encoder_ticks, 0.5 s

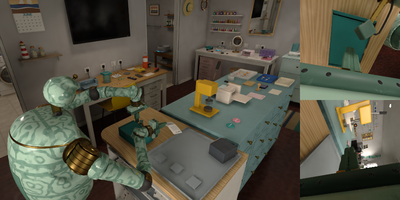R joints 50 23 -54 102 -8 -77 1, 659 -132 152, 99 -9 -7, 7 -1 100, 0. L joints 103 8 -85 71 131 -118 12, 548 17 164, 2 0 -100, -100 1 -2, 0. Torso joints 296. Base. Camera -107 -844 844, 60 67 -44, 73 -68 -3
2617,2307,1433,3208,1956,1168,2062,0,3220,2144,1077,2857,3539,705,2187,0,296,0,0,2048

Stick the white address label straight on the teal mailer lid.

2565,2156,1372,3242,1889,1032,2068,0,3219,2144,1077,2858,3538,706,2187,0,297,0,0,2048
